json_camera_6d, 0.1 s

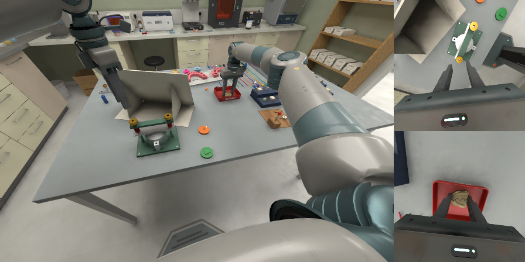R 203 -244 867, 0 67 74, -97 17 -16, 47. L -250 -100 445, 0 67 74, 70 53 -48, 44. Camera 501, 0 -67 -74
{"right": {"position": [0.203, -0.244, 0.867], "rotation": [0.235, 0.722, -0.651, -0.972, 0.171, -0.160], "gripper": 0.047}, "left": {"position": [-0.250, -0.100, 0.445], "rotation": [0.715, -0.518, 0.469, 0.699, 0.531, -0.479], "gripper": 0.044}}

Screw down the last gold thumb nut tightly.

{"right": {"position": [0.204, -0.244, 0.867], "rotation": [0.239, 0.720, -0.651, -0.971, 0.174, -0.164], "gripper": 0.038}, "left": {"position": [-0.250, -0.100, 0.445], "rotation": [0.715, -0.517, 0.470, 0.699, 0.531, -0.479], "gripper": 0.044}}
